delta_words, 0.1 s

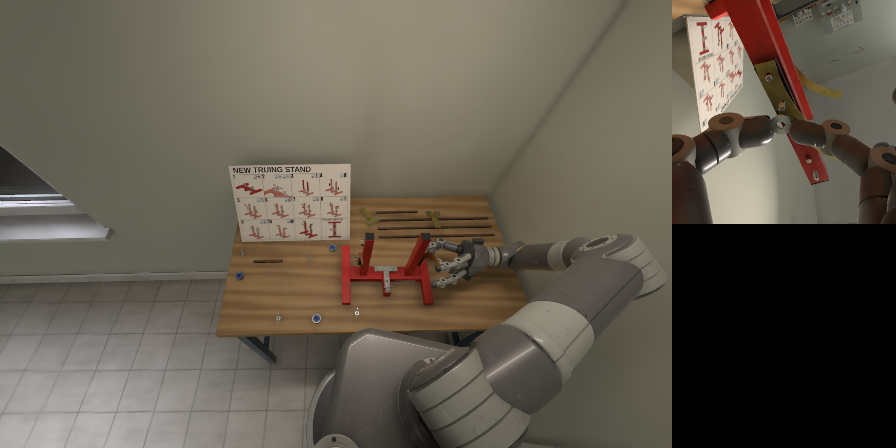R 300 821 423, -100 2 3, -4 -43 -90, 12, tips 0 -20 158, 30 100 173, 0 14 160, -30 101 173. Base. Camera 981, 0 83 55, 100 0 0

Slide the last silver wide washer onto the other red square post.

R left 2 down 6 near 3 cw 1 close 12t500503499i500500500m500495497r500500500 B500500500
